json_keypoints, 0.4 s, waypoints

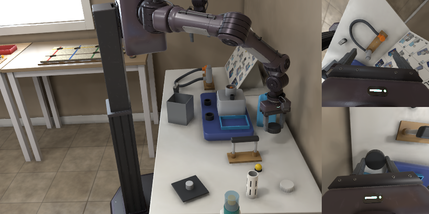R 501 -363 88, 1 0 -100, -100 1 -1, 58. L 421 372 269, 1 0 -100, 94 34 1, 110. Base. Camera -127 -1430 872, 13 86 -49, 98 -20 -8
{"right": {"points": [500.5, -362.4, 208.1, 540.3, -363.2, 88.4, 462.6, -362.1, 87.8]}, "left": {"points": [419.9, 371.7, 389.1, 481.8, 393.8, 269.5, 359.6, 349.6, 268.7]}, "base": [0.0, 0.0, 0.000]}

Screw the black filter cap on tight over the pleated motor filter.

{"right": {"points": [461.7, -244.6, 275.9, 494.8, -229.3, 155.9, 428.7, -260.0, 155.9]}, "left": {"points": [420.4, 372.1, 388.8, 482.3, 394.0, 269.2, 360.0, 349.8, 268.5]}, "base": [0.1, 0.0, 0.000]}
